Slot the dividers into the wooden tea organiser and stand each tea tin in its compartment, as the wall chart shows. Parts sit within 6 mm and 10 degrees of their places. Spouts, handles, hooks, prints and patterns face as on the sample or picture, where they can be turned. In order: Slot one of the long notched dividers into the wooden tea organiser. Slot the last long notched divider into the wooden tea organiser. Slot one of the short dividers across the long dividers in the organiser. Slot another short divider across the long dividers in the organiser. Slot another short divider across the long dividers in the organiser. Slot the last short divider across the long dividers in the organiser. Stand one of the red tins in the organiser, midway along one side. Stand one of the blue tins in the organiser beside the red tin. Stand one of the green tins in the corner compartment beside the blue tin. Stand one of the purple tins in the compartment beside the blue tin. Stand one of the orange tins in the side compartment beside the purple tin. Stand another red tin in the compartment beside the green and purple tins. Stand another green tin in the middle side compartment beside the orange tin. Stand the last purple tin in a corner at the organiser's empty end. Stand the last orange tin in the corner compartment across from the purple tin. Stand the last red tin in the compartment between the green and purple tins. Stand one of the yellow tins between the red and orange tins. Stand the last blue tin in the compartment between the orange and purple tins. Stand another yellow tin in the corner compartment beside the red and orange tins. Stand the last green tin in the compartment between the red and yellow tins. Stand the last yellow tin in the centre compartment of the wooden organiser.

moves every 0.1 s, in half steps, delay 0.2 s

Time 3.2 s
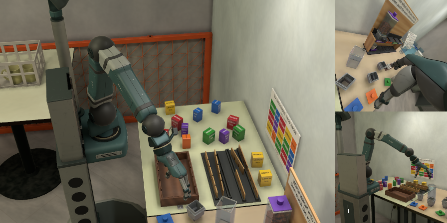C537 R506771509501600500558500419096t515488623i521606624m504606625e439681595

hold
R500496500
R500488500e500490500
R500478500e500478500
R500470500e501466498
R500462500e500460500
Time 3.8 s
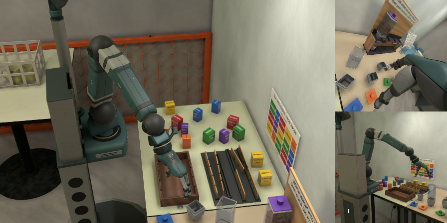C537 R506768509501600500558500419096t515488623i521606624m504606625e439679595

R500452500e499458502
R500448500e497458503
R500454500e499458502
R500456500e500458500
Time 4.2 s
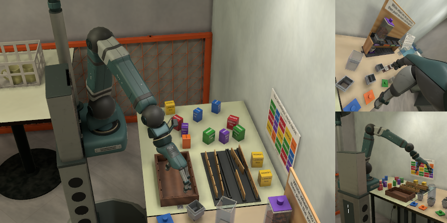C537 R506758509501600500558500419096t515488623i521606624m504606625e438670595

R500458500e500458500
R500460500e500458500
R500462500e501460498
R500462500e500460500
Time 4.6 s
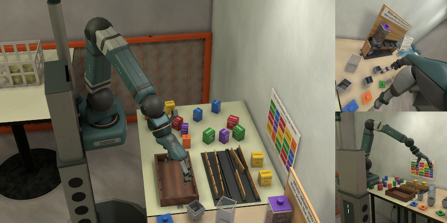C537 R506749509501600500558500419096t515488623i521606624m504606625e438661595

R500460500e500460500
R500460500e500458500
R500460500e500458500
R500460500e500458500
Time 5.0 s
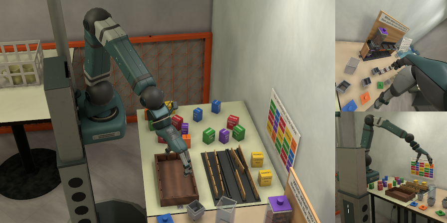C537 R506740509501600500558500419096t515488623i521606624m504606625e438652595

R500458500e500458500
R500456500e500458500
R500458500e500458500
R500460500e500458500
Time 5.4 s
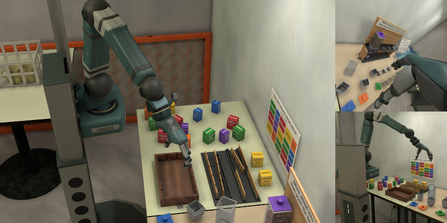C537 R506731509501600500558500419096t515488623i521606624m504606625e438643595

R500458500e500458500
R500458500e500458500
R500462500e501458498
R500472500e504460495
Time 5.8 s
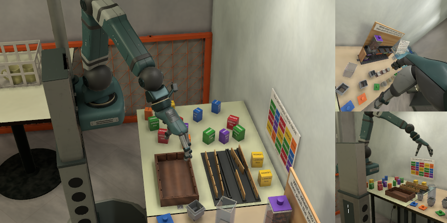C537 R506722509501600500558500419096t515488623i521606624m504606625e438634595

R500484500e503474497
R500494500
hold
hold
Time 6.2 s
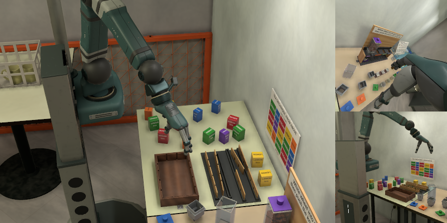C537 R506718509501600500558500419096t515488623i521606624m504606625e439628595

hold
hold
B499500500
B491500500
B478500500
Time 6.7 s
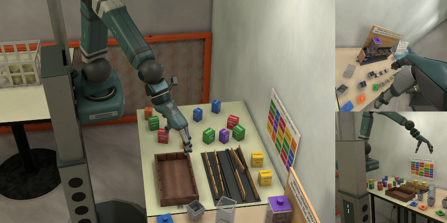C537 R506718509501600500558500419096t515488623i521606624m504606625e439628595

B464500500
B453500500
B445500500
B441500500
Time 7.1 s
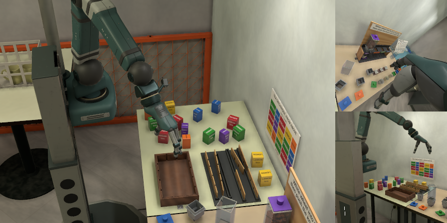C537 R492718505500600500558500419096t515488623i521606624m504606625e425628591

B441500500
B446500500
B453500500
B464500501
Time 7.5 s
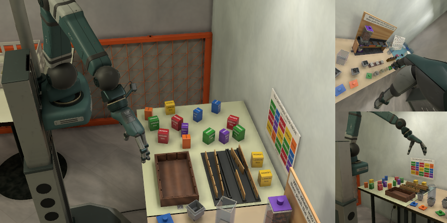C537 R467717499501600500558500419096t515488623i521606624m504606625e401628585

B477500501
hold
B499500506
B501500516
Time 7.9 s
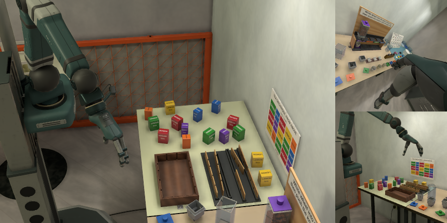C537 R457717497501600500558500419096t515488623i521606624m504606625e390628583

B500500529
R496498500 B500500539
B499500549
R504500501 B499500557
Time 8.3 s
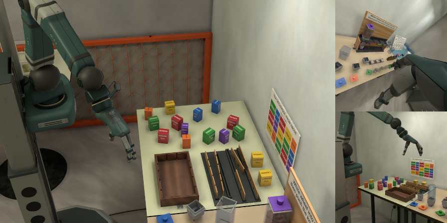C537 R464717504501600500564500423096t515488623i521606624m504606625e391628585

B499500564
B499500569
B499500574
B499500577
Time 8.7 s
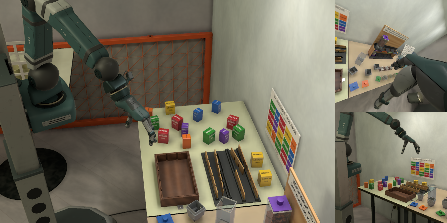C537 R479718525501600501578500437096t515488623i521606624m504606625e392628589

R501500503 B499500579
B499500578
B499500576
R500500500 B499500572
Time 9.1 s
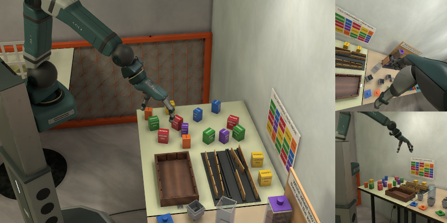C537 R492718553500600501590500457096t515488623i521606624m504606625e391628596

B499500568
B499500562
R500500500 B500500554
B500500544
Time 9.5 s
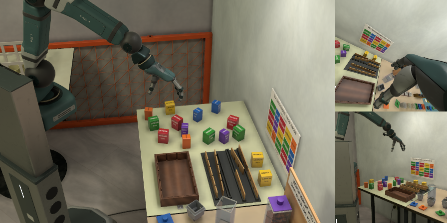C537 R497718580500600501597500477096t515488623i521606624m504606625e390628601

R500500500 B499500534
B499500523
R499498497 B500500512
R501500498 B504500501
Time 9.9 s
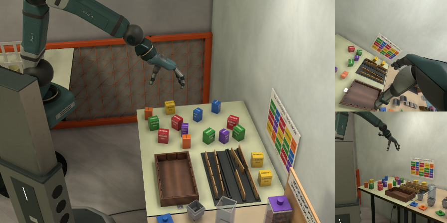C537 R497718594500600501599500487096t515488623i521606624m504606625e389628603

B513500491
B526499481
B540499472
B551498467
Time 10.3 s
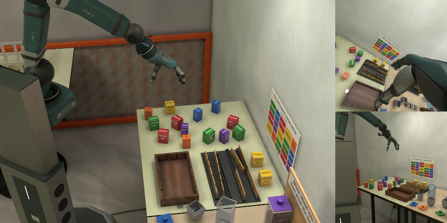C537 R500717595500600501599500485096t515488623i521606624m504606625e392628607

R504500501 B558498463
B561498460
B560498460
B557498462
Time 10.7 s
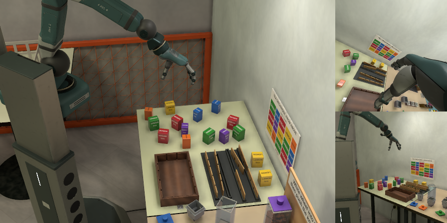C537 R512717601500600501597500474096t515488623i521606624m504606625e406628625

B550498467
B540499474
B527499483
R496500499 B513499492
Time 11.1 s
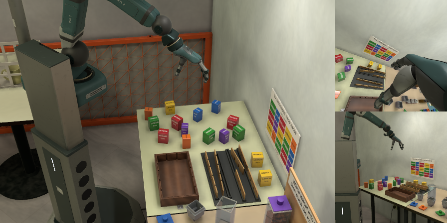C537 R525718605500600500593500464096t515488623i521606624m504606625e420628639

hold
hold
hold
hold
